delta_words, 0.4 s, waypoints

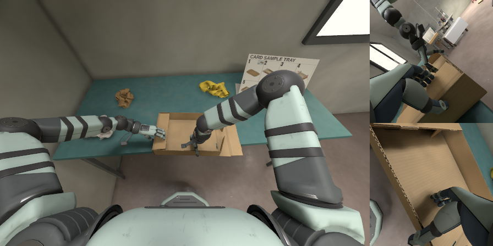R 54 637 281, 9 93 -36, -22 37 90, 81, tips 13 -12 102, 17 86 105, 3 86 104, -11 83 102. L -141 597 314, 38 92 -1, -92 38 3, 53, tips 13 -5 104, 18 -72 105, 4 -70 105, -10 -71 102. Base. Head 0 55. Camera 1467, 0 82 57, 100 0 0

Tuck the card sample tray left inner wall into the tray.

R right 1 down 6 near 2 tipnear 1 close 11t500504501i500499500m500497501r500500500 L right 1 down 3 away 2 tipaway 0 close 16t500490500i500504500m499502500r500505500 B500500500
